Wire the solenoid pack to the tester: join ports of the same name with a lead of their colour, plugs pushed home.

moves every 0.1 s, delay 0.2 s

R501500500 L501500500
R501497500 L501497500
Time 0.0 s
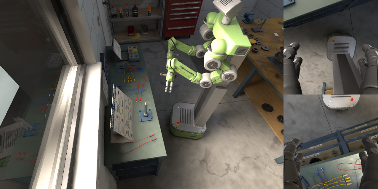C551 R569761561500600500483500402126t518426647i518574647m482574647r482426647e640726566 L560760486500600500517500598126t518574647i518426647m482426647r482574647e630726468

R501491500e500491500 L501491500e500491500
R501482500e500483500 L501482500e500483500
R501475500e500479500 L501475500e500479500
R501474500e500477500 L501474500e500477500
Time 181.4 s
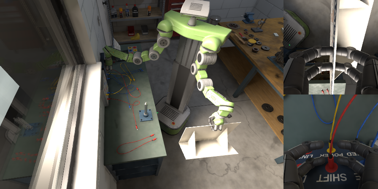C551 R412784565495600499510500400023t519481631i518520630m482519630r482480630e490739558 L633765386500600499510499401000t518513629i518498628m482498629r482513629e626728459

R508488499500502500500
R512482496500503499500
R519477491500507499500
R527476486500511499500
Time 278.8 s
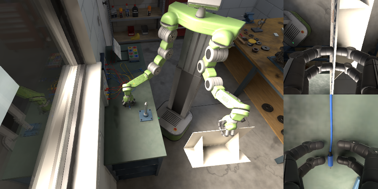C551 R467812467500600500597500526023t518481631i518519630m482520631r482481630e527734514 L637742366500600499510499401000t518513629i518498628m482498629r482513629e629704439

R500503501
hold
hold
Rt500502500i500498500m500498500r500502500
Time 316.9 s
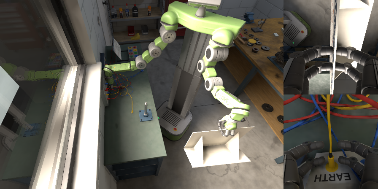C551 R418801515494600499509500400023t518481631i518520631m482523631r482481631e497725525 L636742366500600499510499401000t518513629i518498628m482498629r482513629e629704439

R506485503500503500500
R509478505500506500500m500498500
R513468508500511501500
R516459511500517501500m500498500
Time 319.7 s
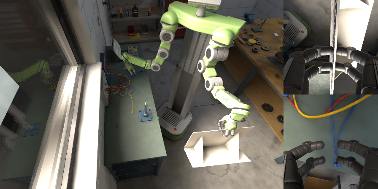C551 R470793561517598512441500581022t518481631i518519631m482519630r482481631e534741535 L636742366500600499510499401000t518513629i518498628m482498629r482513629e629704439

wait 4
R500499500
hold
hold
R501500501
R500503501500498500500
R499510502500494500500
R497519502500489500500
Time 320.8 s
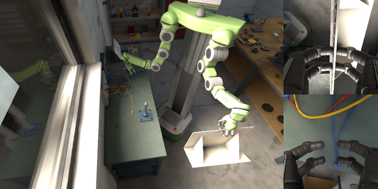C551 R470793560517598512441500581022t518481631i518519631m482519630r482481631e534742535 L636742366500600499510499401000t518513629i518498628m482498629r482513629e629704439

R496529502500484501500
R496532502500485501500
R498529501500489501500
R499522501500494501500
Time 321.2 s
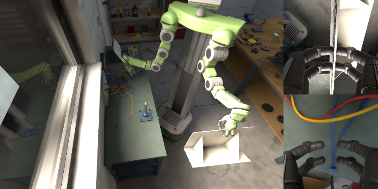C551 R469802561515598515428500569022t518481631i518519631m482519630r482481631e535742535 L636742366500600499510499401000t518513629i518498628m482498629r482513629e629704439

R500517501
R500511501
R501507501
hold
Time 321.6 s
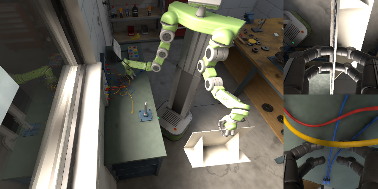C551 R468811561513598516423500564022t518481631i518519631m482519630r482481631e535742535 L636742366500600499510499401000t518513629i518498628m482498629r482513629e629704439

hold
Rt500499501
hold
Ri500501501
Rt500504501i500496501m500496501r500505500
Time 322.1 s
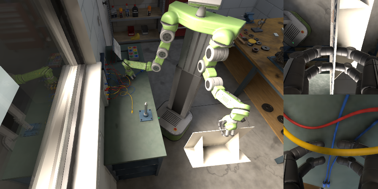C551 R468812561512598516423499564021t518481630i518519630m482519630r482481631e535742535 L637742366500600499510499401000t518513629i518498628m482498629r482513629e629704439

hold
R501502501i500495500m500495500r500505500
Rt500503501i500495501m500494500r500505500
Ri500496501m500495500r500505500
Rt500502501i500496501m500495500r500505500
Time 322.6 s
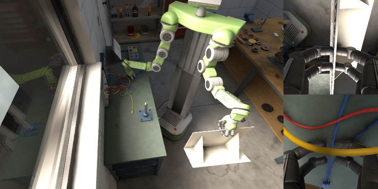C551 R468812561512598516423499564012t518486630i518514630m482514631r482486631e535742535 L637742366500600499510499401000t518513629i518498628m482498629r482513629e629704439

Rt500503501i500495501m500495500r500505500
R501502501t500503501m500495500r500505500
Rt500503501i500495501m500495500r500505500
Rt500503500i500495500m500494499r500505499
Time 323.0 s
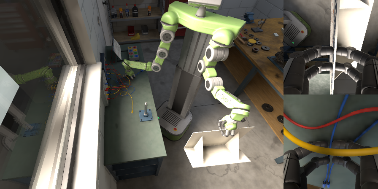C551 R468812561512598516423499564003t518490630i518508630m482508631r482492631e535742535 L637742366500600499510499401000t518513629i518498628m482498629r482513629e629704439

Rt500504500i500495500m500494499r500506499
Rt500504500i500495500m500494499r500506499
Rt500502498i500495497m500494496r500506496
Rt500506496i500489494m500488492r500512492
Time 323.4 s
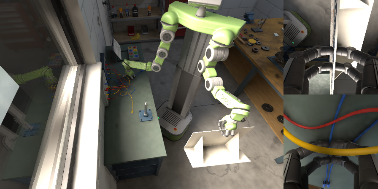C551 R468812561512598516423499564000t518492631i518506631m482506633r482494632e535742535 L637742366500600499510499401000t518513629i518498628m482498629r482513629e629704439

Rt500510493i500484489m500483487r500517487
Ri500483489m500482487r500518487
Rt500511494
hold
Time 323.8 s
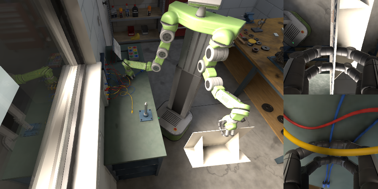C551 R468812561512598516423499564000t518492630i518506631m482505632r482494632e535742535 L637742366500600499510499401000t518513629i518498628m482498629r482513629e629704439

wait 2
R503500499
R505496496500499498500
R509491490500496498500
R513487483500492499500t500509494i500485491m500484490r500515490
R518486474500487500500t500506496i500489494m500489493r500511493
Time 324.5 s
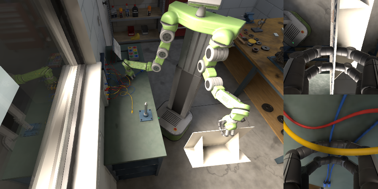C551 R469811560513598516422500563000t518492631i518506631m482505632r482494632e536743534 L636742366500600499510499401000t518513629i518498628m482498629r482513629e629704439

R521486468500483500500t500507495i500488493m500487492r500513492
R523491465499480500500t500508495i500487492m500486491r500514491
R524496465497480500500t500509493i500485490m500484489r500515489
R525502466496481500500t500510493i500484489m500483488r500517488
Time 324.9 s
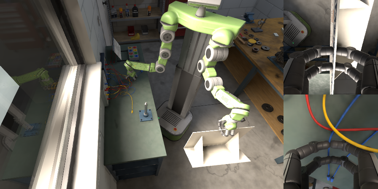C551 R476805549510598519411500546000t518492631i518506631m482505632r482494632e549743531 L636742366500600499510499401000t518513629i518498628m482498629r482513629e629704439

R526505466495481501500t500511493i500483489m500482488
R526507467495482501500
R525508468495483501500
R520511474495486500500r500518488
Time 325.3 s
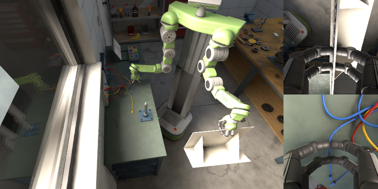C551 R486806534504599516402500520000t518492631i518506631m482505632r482494632e562743533 L636742366500600499510499401000t518513629i518498628m482498629r482513629e629704439

R514513482496490500500
R507512491498495500500
R503509498499498500500t500508495i500487492m500486491r500513491
R500505501t500505496i500491494m500490494r500510494
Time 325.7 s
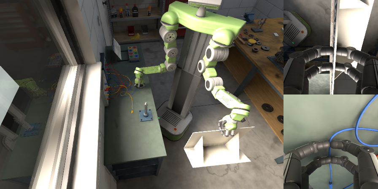C551 R494811524501599512400500502000t518492631i518506631m482505632r482494632e568742536 L637742366500600499510499401000t518513629i518498628m482498629r482513629e629704439

R500502501499500500500
Ri500491495
Rt500507496i500490494m500489493r500511493
Rt500508496i500488493m500487492r500513492
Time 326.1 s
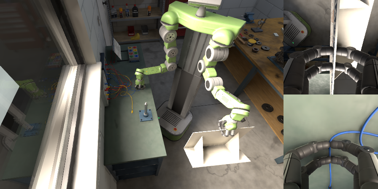C551 R494812523501599511400500501000t518491631i518506631m482505632r482494632e568742536 L637742366500600499510499401000t518513629i518498628m482498629r482513629e629704439

Rt500508495m500486491
Rt500509494i500486491m500485490r500515490
Rt500510494i500485490m500484489
Rt500507495i500489492m500488491r500512491
Rt500499498i500500497m500500496r500500496
Rt500491500i500511500m500511499r500489499
Rt500489501i500513500m500514500r500487500
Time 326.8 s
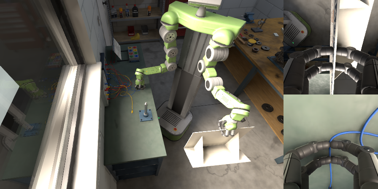C551 R494812523501599511400500501000t518491630i518506631m482505631r482494631e568742536 L637742366500600499510499401000t518513629i518498628m482498629r482513629e629704439

Rt500490501i500512501r500489501
Rt500493501
Rt500495501m500502500
hold
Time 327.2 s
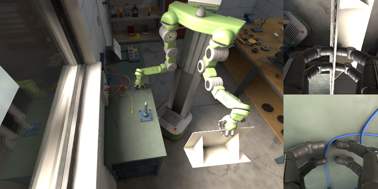C551 R494812523501599511400501501021t518481630i518518630m482518631r482482630e568742536 L637742366500600499510499401000t518513629i518498628m482498629r482513629e629704439

hold
Rt501500501
R500498502i500501501
R500495502t500501501
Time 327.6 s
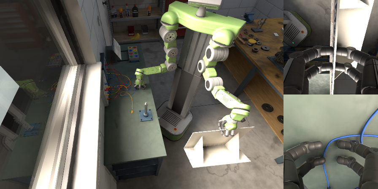C551 R494812523501599511400501501026t518478630i518520630m482519631r482481631e568742536 L637742366500600499510499401000t518513629i518498628m482498629r482513629e629704439

R500489501t500502500i500500501
R500481501i500499500
R500473504t500502499
R501468508
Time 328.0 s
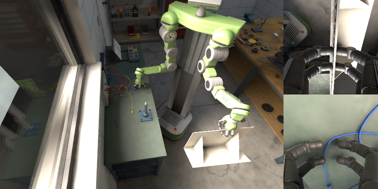C551 R494808523501599511400500501024t519480631i518520631m482519631r482481631e568741536 L636742366500600499510499401000t518513629i518498628m482498629r482513629e629704439

R501468516499500500500
R501472527498500500500
R501481540497501500500
R503490550497501499500
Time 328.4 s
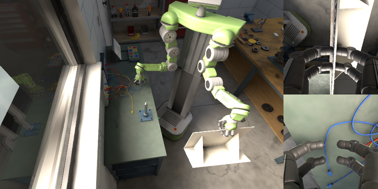C551 R494795529500600509400500501023t519481630i518519631m482519631r482481631e570741534 L637742366500600499510499401000t518513629i518498628m482498629r482513629e629704439

R503496556497500499500
R503499558497500500500
R502500554497501500500
R502500546497501500500
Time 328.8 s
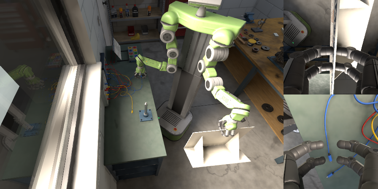C551 R495792550500600503400500502023t519481630i518519631m482519631r482481631e568741526 L637742366500600499510499401000t518513629i518498628m482498629r482513629e629704439

R502500535
R501500524500500500500
R501500513
R500500506
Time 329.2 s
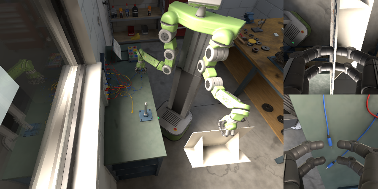C551 R496792565500600500400500503023t519481630i518519631m482519631r482481631e560742525 L636742366500600499510499401000t518513629i518498628m482498629r482513629e629704439

hold
hold
hold
hold
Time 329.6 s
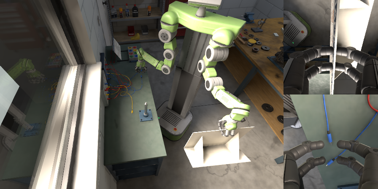C551 R496792566500600501400500503023t519481630i518519631m482519631r482481631e560742525 L637742366500600499510499401000t518513629i518498628m482498629r482513629e629704439

hold
R500501500
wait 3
R500505499499497500500
R501512496499495500500
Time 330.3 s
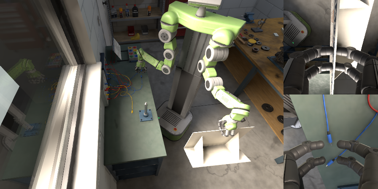C551 R496792566500600501400500502023t519481630i518519631m482519631r482481631e560742525 L637742366500600499510499401000t518513629i518498628m482498629r482513629e629704439

R503523491500491500500
R505530488500489500500
R505532489499490500500
R503529493499492500500
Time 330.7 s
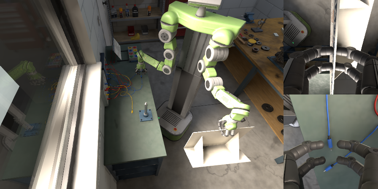C551 R497801562501600500400501491023t519481630i518519631m482519631r482481631e563742524 L637742366500600499510499401000t518513629i518498628m482498629r482513629e629704439

R501523496
R500518499500498501500
R500512501
R501509501
